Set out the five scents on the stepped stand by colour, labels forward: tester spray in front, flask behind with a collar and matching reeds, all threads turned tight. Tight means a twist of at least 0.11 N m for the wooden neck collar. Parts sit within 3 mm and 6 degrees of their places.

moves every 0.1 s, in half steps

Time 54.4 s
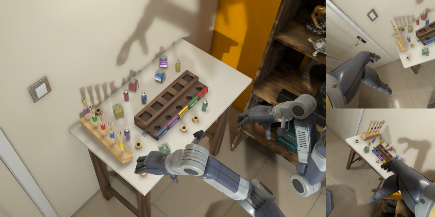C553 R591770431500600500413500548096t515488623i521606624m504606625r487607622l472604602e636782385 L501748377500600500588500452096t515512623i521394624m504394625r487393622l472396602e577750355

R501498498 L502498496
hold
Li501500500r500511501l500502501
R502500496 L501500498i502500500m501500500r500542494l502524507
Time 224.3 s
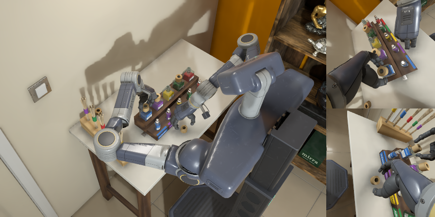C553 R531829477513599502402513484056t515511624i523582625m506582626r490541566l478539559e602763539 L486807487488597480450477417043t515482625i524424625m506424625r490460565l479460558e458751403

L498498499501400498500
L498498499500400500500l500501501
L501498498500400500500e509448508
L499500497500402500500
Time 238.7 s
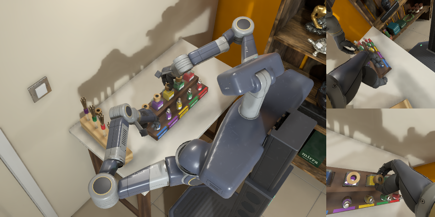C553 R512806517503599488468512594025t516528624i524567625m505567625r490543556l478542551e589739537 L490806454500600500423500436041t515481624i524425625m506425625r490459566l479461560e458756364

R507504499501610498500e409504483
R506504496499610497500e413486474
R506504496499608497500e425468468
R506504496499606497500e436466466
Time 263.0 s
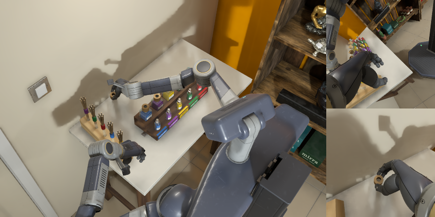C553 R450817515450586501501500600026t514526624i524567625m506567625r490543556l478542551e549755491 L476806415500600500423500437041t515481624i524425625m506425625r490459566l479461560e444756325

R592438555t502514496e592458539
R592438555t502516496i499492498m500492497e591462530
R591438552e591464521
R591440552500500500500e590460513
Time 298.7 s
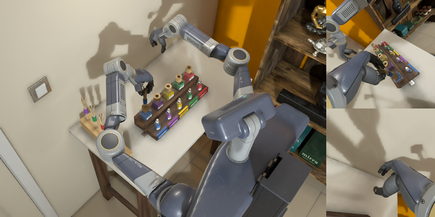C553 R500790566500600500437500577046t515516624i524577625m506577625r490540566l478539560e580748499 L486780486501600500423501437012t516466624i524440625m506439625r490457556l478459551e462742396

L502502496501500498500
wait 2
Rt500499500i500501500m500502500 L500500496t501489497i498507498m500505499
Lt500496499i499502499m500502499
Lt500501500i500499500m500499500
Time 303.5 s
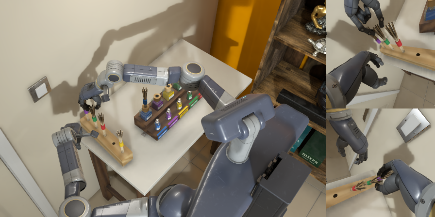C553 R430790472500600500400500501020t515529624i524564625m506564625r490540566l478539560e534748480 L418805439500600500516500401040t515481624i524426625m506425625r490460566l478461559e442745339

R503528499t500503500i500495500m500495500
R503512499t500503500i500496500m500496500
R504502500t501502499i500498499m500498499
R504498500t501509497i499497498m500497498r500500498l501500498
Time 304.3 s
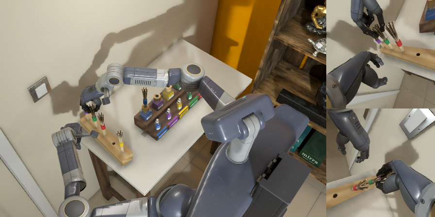C553 R430792471500600500400500501012t515534623i524561625m506560624r490540562l479540556e534750480 L418805439500600500516500401040t515481624i524426625m506425625r490460566l478461559e442745339

Ri498491497l500500498
Rr500500497l500500498
Rl500500498
R503496499
R503486499r500501497l500501498
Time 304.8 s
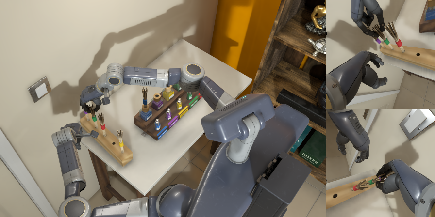C553 R430792471500600500400500501011t515534623i524561625m505560624r490540559l479540553e534750480 L418805439500600500516500401040t515481624i524426625m506425625r490460566l478461559e442745339

R504470500
R504444500e497470492
R503422499e491458485
R503408499t501513496r499501499l500501499e487454479
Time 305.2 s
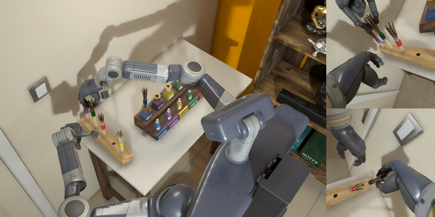C553 R430781472500600500400500501011t515534623i524561625m505560624r490541557l478541552e533744479 L418805439500600500516500401040t515481624i524426625m506425625r490460566l478461559e442745339

R504404500e489454476
R512406503500502500500e492454479 L503500499
R522416509500506500500m501494498r500502499
R548438525500512500500
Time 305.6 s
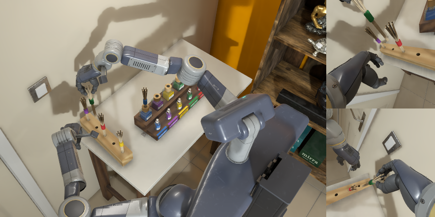C553 R432760472500600500400500503011t515534624i524561625m506560624r490542556l478542551e533734475 L418805439500600500516500401040t515481624i524426625m506425625r490460566l478461559e442745339

R576464541500520500500
R596484554500528500500e588484559
R609494562500532500500e599484558
R613500561498534499500e598498551
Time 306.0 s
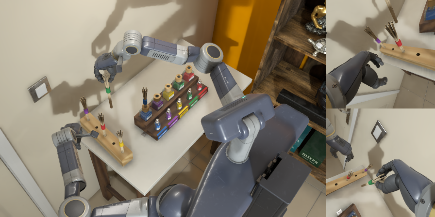C553 R452756484499600500403499523012t515534624i524561625m507560625r490543555l478542551e552729488 L418805439500600500516500401040t515481624i524426625m506425625r490460566l478461559e442745339

R611500561498534499500e590518543
R610502562501534498500e580538536
R610500562501534498500e574546530
R610500562498532499500e575544523
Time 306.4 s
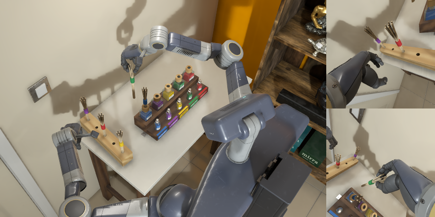C553 R476756498499600501412499548012t515534624i524561625m507560625r490543555l478542551e571736496 L418806439500600500516500401040t515481624i524426625m506425625r490460566l478461559e442745339

R613500561498532499500e571544517
R613500561501534498500e572530509
R610500562501534498500e578512501
R607500565498534499500e576508495
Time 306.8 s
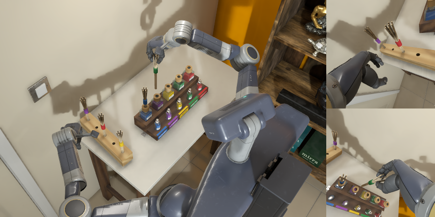C553 R501756512499600501427499568012t515534624i524561625m507560625r490543555l478542551e590742499 L418805440500600500516500401040t515481624i524426625m506425625r490460566l478461559e442745339

R603500570498532499500e571508491
R590500573501530498500e559498488
R577500570501528498500e547490487
R553502553500522500500e530494491
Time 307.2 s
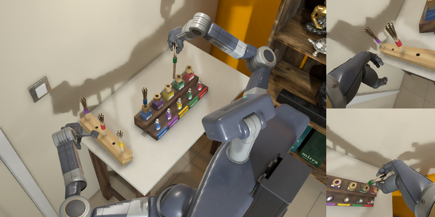C553 R521756528499600500445500584012t515534624i524561625m507560625r490543555l478542551e604742496 L418805440500600500516500401040t515481624i524426625m506425625r490460566l478461559e442745339

R532504533500512500500e515500496
R516504513501506498500
hold
hold
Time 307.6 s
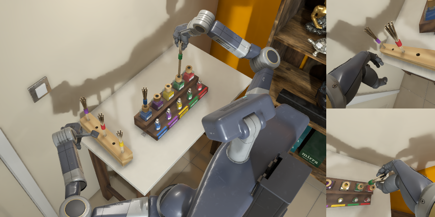C553 R525757533500600500451500587012t515534624i524561625m507560625r490543555l478542551e607742495 L418805440500600500516500401040t515481624i524426625m506425625r490460566l478461559e442745339

hold
R501498498
hold
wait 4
R502502496
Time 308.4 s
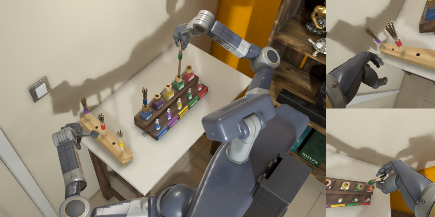C553 R525757533500600500451500587012t515534624i524561625m507560625r490543555l478542551e607742495 L418805440500600500516500401040t515481624i524426625m506425625r490460566l478461559e442745339

R500506496
R500510496
R502514496
R501518498
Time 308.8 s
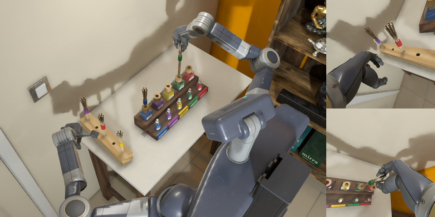C553 R525759532500600500451500587012t515534624i524561625m507560625r490543555l478542551e607744495 L418805440500600500516500401040t515481624i524426625m506425625r490460566l478461559e442745339

R501520498
R501516498
R503510499
hold
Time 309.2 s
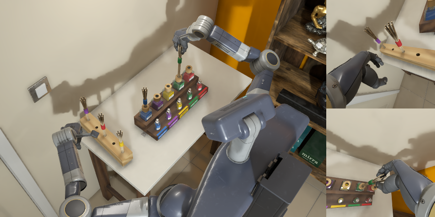C553 R525763533500600500451500587012t515534624i524561625m507560625r490543555l478542551e608746496 L418805440500600500516500401040t515481624i524426625m506425625r490460566l478461559e442745339

R502500496
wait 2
R501498498
hold
R499498497
hold
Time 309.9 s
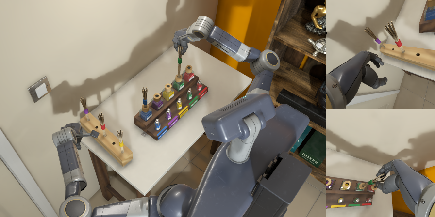C553 R525763533500600500451500587012t515534624i524561625m507560625r490543555l478542551e608746496 L418805440500600500516500401040t515481624i524426625m506425625r490460566l478461559e442745339

R500498496
hold
hold
hold
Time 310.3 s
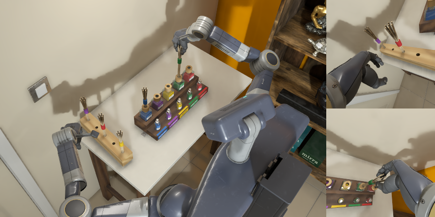C553 R525763532500600500451500587012t515534624i524561625m507560625r490543555l478542551e608746496 L418805440500600500516500401040t515481624i524426625m506425625r490460566l478461559e442745339

R501508498
R502520496
R503536497
R503550497501500503500e510528498
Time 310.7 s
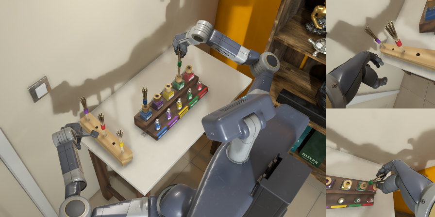C553 R525770532500600500451500587012t515534624i524561625m507560625r490543555l478542551e609749496 L418805440500600500516500401040t515481624i524426625m506425625r490460566l478461559e442745339

R502556496e514530497
R502554494502500501500
R502540494
R502526496
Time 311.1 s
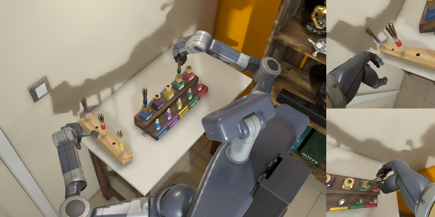C553 R525780532499600501451499587012t515534624i524561625m507560625r490543555l478542551e612756494 L418805440500600500516500401040t515481624i524426625m506425625r490460566l478461559e442745339

R501512498
hold
hold
Rt500510497i499493498m499495498 L501476507499498502500t500504500i500496500m500496500
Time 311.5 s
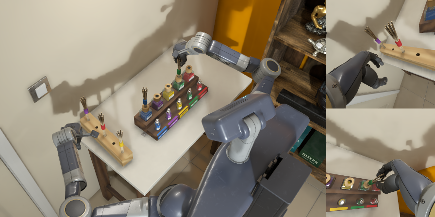C553 R525781532499600501451499587012t515534624i524561625m507560625r490543555l478542551e612757494 L418805440500600500516500401040t515481624i524426625m506425625r490460566l478461559e442745339

R501500498t500503499i500498499m500498499 L503452519500496504500
Rt500499500i500501500m500501500 L506432537499496506500e506456537
Rt500498500i500503500m501502500 L506422553499494508500e509450556
R503498499t500497500i500504500m500504500 L507416566497492512500e516446570
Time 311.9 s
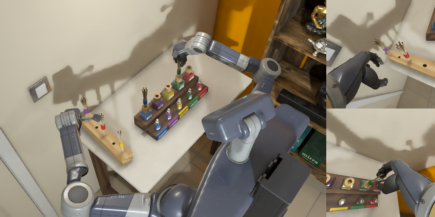C553 R525781532499600501451499587016t514532624i524563625m507562625r490543555l478542551e612757494 L418790449495600499520500402048t515484624i524422625m506422625r490460566l478461559e443736346

Rt500496500i500504500m500504500 L507416575496492514500e522452581
Rt500489500i500510500m500512500r500498504l500498504 L508430584496490515500e529462595
R501494498t501490500l500499503 L507452590497488516500e534476604
R501484498t501492500i499507500r500498507l501498506 L508482593497490516500e539494608
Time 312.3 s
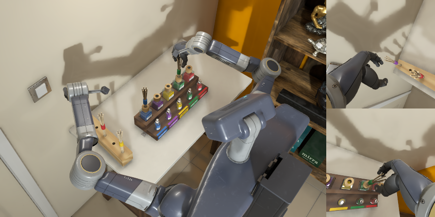C553 R525781532499600501451499587036t515522624i524573625m507573625r490541559l478540554e612757494 L419776469483598495528500404048t515484624i524422625m506422625r490460566l478461559e449727367

R500468496 L508506588496490515500e541516607
R500444496r500500502l500500503 L505518565496492514500e534524582
R500426489500496500500r500500502l500500502 L503520538499496508500e524520551
R499434467500486500500r500500502 L501514513500498504500
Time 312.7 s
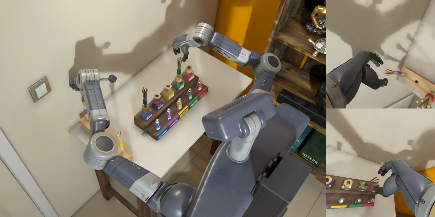C553 R525768531499600501449499586040t515520624i523574625m507574625r490541563l478539558e610750495 L420780482476597491533499405048t515484624i524422625m506421625r490460566l478461559e456730384

R497458442500476500500r500499503
R497492412500462500500r500500502l501500501e513512495
R495520389500448500500r500500501e523532492
R495534380500444500500e521546492
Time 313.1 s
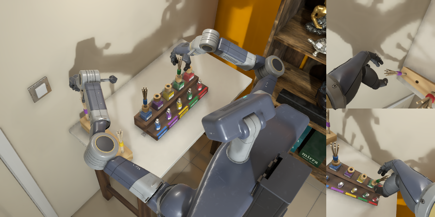C553 R524768510499600501424498565040t515519624i523574625m507574625r490541566l479539559e614752494 L420780482476597491533500406048t515484624i524422625m506421625r490460566l478461559e457731385

R494538376498442499500e514546493
R493542373498440499500
R493548375498442499500
R492560381498444499500
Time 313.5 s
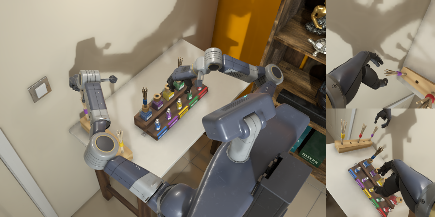C553 R523779483499600501403499526040t515519624i523574625m507574625r490541566l479539559e616763492 L420780482476597491533500406048t515484624i524422625m506421625r490460566l478461559e457730385

R493568390498450499500e490554493
R495558420498464499500e494540493
R498540449500478500500
R499518476500488500500
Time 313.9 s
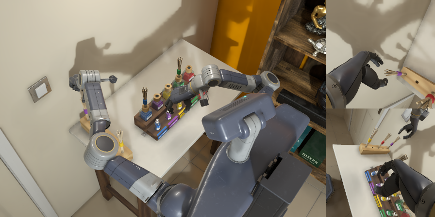C553 R522790468500600500400500501040t515519624i523574625m507574625r490541566l479539559e614773491 L420780482476597491533500406048t515484624i524422625m506421625r490460566l478461559e457731385

R501504492
hold
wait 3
L500498496
L499498493
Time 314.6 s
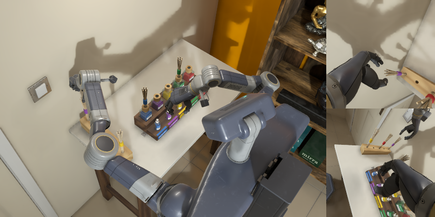C553 R522790468500600500400500500040t515519624i523574625m507574625r490541566l479539559e614773490 L420780482476597491533500406048t515484624i524422625m506421625r490460566l478461559e457731385

hold
hold
hold
L500510496t500493500i500507500m500506500
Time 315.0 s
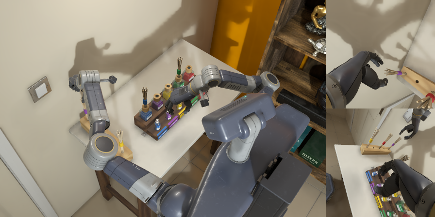C553 R522790468500600500400500501040t515519624i523574625m507574625r490541566l479539559e614773490 L420780482476597491533500406048t515484624i524422625m506421625r490460566l478461559e456730384

L499522493t500488500i500512500m500512500
L499540493t500488500i500512500m500512500
L500550496t500490500i500512500m500512500
L501542498t500491500i500505500m500505500
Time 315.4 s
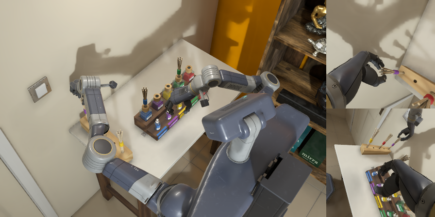C553 R522790468500600500400500501040t515519624i523574625m507574625r490541566l479539559e614773490 L419788481476597491533500406022t515472624i524435625m506435625r490460566l478461559e455734384

L502526496t500498500i500505500m500505500
L502512496t500502500i500501500m500501500
L502504496t500497499i499504499m500503499r500500499
Lt501489497i499505498m500505498r500500497l501499498
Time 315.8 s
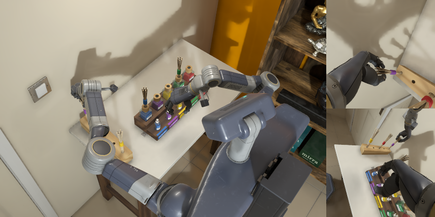C553 R522790468500600500400500501040t515519624i523574625m507574625r490541566l479539559e614773490 L420792481476597491533500406016t515470624i524439625m506438625r490460566l478461559e454736384

Lt502483495i498509497m500508497
Lr500500497l501499497
Lr500500497
Lm500507497l501500498
Lr500500497l500500498
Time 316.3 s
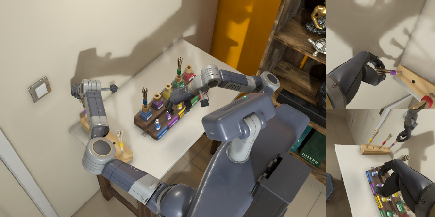C553 R522790468500600500400500501040t515519624i523574625m507574625r490541566l479539559e614773490 L420792481476597491533500406012t515467624i523440625m506440625r490460561l479460556e454736384

Ll500500498
hold
L500496496r500499497l500499498
L500484496
L502468496e507484503
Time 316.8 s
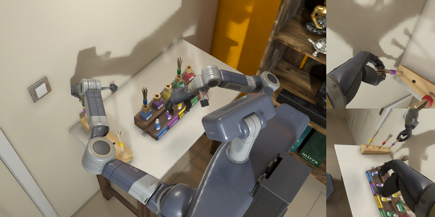C553 R522790468500600500400500501040t515519624i523574625m507574625r490541566l479539559e614773490 L419790481476597491533500406012t515467624i523440625m507440625r490459558l478459553e454735383

L501446498t501486496i499508498r500499498l500499498e511478505
L501428498e514474508
L503432497
L508446497500502500500t501486495r499498499
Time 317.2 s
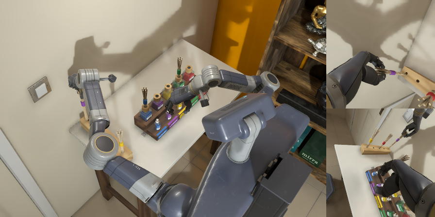C553 R522790468500600500400500501040t515519624i523574625m507574625r490541566l479539559e614773490 L420776481476597492533500405012t515468624i524441625m507440625r490458556l478458551e457729384

L523460501500508500500
L544468508500516500500
L576466515500528500500
L602458522500538500500
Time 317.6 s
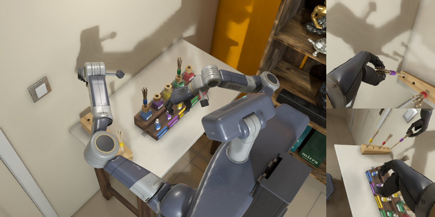C553 R522790468500600500400500501040t515519624i523574625m507574625r490541566l479539559e614773490 L433768485475597496517500401012t515467624i524441625m507440625r489457556l478458551e458726383

L612452524500542500500e516482509
L616452524500544500500e515494515
L618456524500544500500
L617464526500544500500
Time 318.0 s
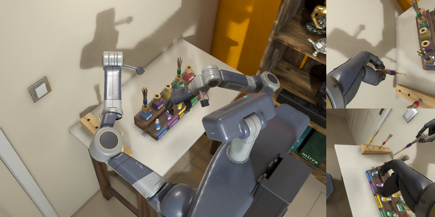C553 R522790468500600500400500501040t515519624i523574625m507574625r490541566l479539559e614773490 L458759491474596504483500401012t515467624i524441625m507440625r489457556l478458551e461724387

L619472527501544498500
L622480526501546498500
L620484525500546500500e541506546
L615486525500544500500e550504545
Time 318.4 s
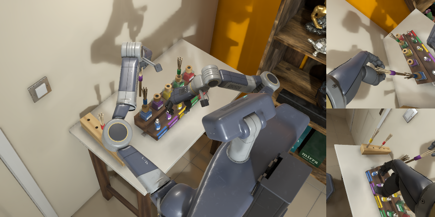C553 R522790468500600500400500501040t515519624i523574625m507574625r490541566l479539559e614773490 L485754498477597513450500414012t515467623i524441625m507440625r489457556l478458551e468725396

L598490520500536500500
L572500514501528498500
L541512507501516498500
L515518500500506500500
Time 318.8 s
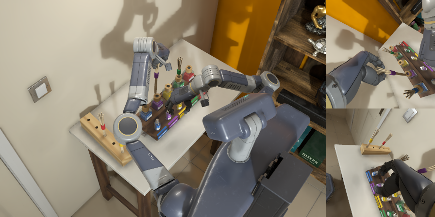C553 R522790468500600500400500501040t515519624i523574625m507574625r490541566l479539559e614773491 L499756502480597516435500424012t515467623i524441625m507440625r489457556l478458551e476727403

L502512496
L500504496
hold
hold
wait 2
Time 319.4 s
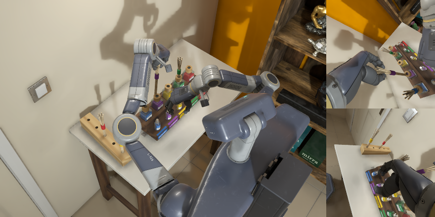C553 R522790468500600500400500501040t515519624i523574625m507574625r490541566l479539559e614773490 L499757502480597517435500424012t515467623i524441625m507440625r489457556l478458551e475728403

hold
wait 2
L504502495
L507506494
L508510492
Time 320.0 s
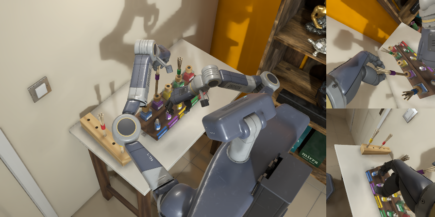C553 R522790468500600500400500501040t515519624i523574625m507574625r490541566l479539559e614773490 L500758502480597517435500424012t515467623i524441625m507440625r489457556l478458551e475729403

L509512493
L506516496
L502520496
L500518496
